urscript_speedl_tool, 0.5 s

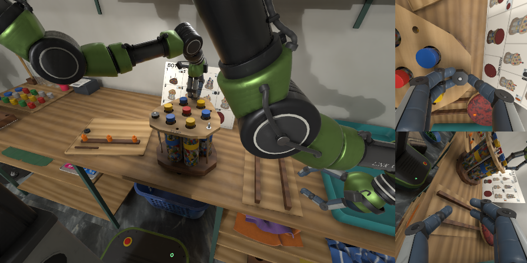R 303 426 290, -62 54 58, -3 -75 66, 32, tips 0 -25 145, 12 24 147, -12 24 147. L -2 365 676, -1 100 -1, 42 2 91, 19, tips 0 18 144, 12 -18 146, -12 -16 146. Base. Camera 604, 0 64 77, 100 0 0

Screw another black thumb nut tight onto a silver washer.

speedl(in_tool([0.000, 0.000, 0.000, 0.00, 0.00, 0.00]), a=5) # right
rq_move(191) # right
set_thumb([0.000, 0.000, 0.000]) # right
set_index([0.000, 0.000, 0.000]) # right
set_middle([0.000, 0.000, 0.000]) # right
speedl(in_tool([0.002, -0.001, 0.000, 0.00, 0.00, -0.34]), a=5) # left
rq_move(204) # left
set_thumb([0.000, 0.045, 0.015]) # left
set_index([0.000, -0.037, 0.009]) # left
set_middle([0.000, -0.038, 0.011]) # left
set_base([0.000, 0.000, 0.000])
